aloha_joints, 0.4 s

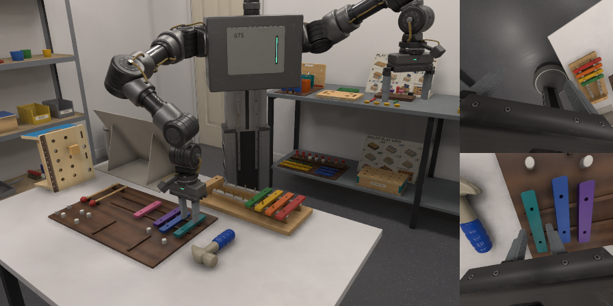R joints 81 33 -120 90 -55 -8 9, 502 -286 51, 0 0 -100, -67 -74 0, 36. L joints 129 38 -130 97 -72 28 143, 536 353 401, 0 0 -100, 0 -100 0, 110. Torso joints 815. Base. Camera 1507 -284 643, -93 12 -36, 14 99 -3
[2.259, 0.655, -2.274, 1.696, -1.264, 0.494, 2.498, 1.00, 1.414, 0.573, -2.100, 1.573, -0.957, -0.133, 0.158, 0.33, 0.815, 0.000, 0.000, 0.000]

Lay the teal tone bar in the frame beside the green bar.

[2.259, 0.655, -2.274, 1.697, -1.264, 0.494, 2.498, 1.00, 1.368, 0.556, -2.105, 1.520, -0.923, -0.142, 0.129, 0.33, 0.815, 0.000, 0.000, 0.000]
